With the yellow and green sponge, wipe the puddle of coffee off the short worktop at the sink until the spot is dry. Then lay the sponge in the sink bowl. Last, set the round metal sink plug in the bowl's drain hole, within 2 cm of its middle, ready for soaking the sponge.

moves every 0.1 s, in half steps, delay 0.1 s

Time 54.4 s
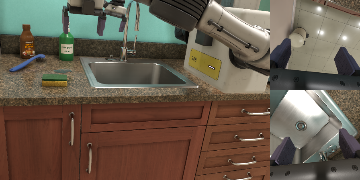C520 R476540569485599493406488532094e548479618 L464530446493599512592502539094e523499383

hold
B499500503
B497500512
B495500525
B492500538
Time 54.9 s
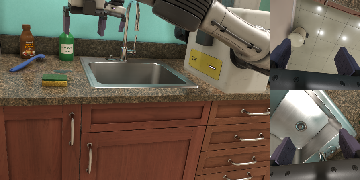C520 R475540567485599492405488530094e547479618 L465530443493599512591502541094e525499382

B489500550
B486501560
B485502568
B484502575
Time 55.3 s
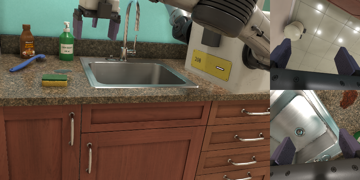C520 R469540549487599490402489516094e534479612 L478530426491599511584502554094e543499375

B483503579
B483504582
B484505582
B485506580
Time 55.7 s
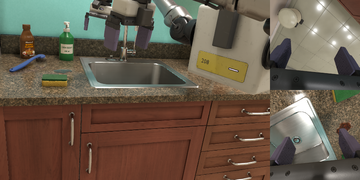C520 R465540521490599488401489493094e515479597 L502530403489599509570502572094e576499368

B487506574
B489506568
B491506560
B492505551
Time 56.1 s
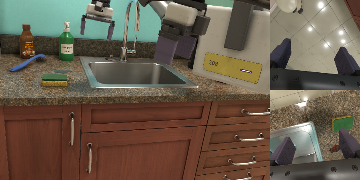C520 R467540493492599486404489473094e500479577 L528530385487599506553502585094e609499367

B494504540
B496503528
B498502514
hold
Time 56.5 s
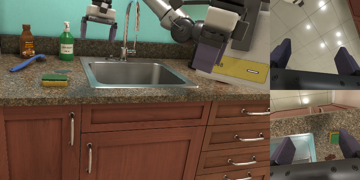C520 R471540479494599485408489463094e493479564 L543530378487599505544502590094e628499369

hold
hold
hold
hold
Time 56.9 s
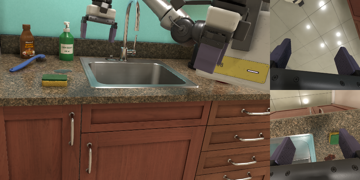C520 R471540479494599485408488463094e493479564 L542530378487599505544502590094e629499369

hold
R498500500500498502500
R494504501501494504500
R486508502503490507500
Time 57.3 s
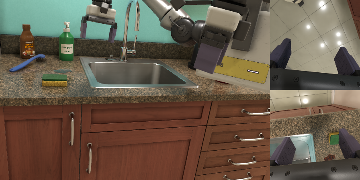C520 R471540479493599485408488462094e493479564 L543530378487599505544502590094e629499369

R479512505504484511500e501494494
R473514506506476515500e503490492
R467516507507470519500e501490492
R460518508511464524500e500492490
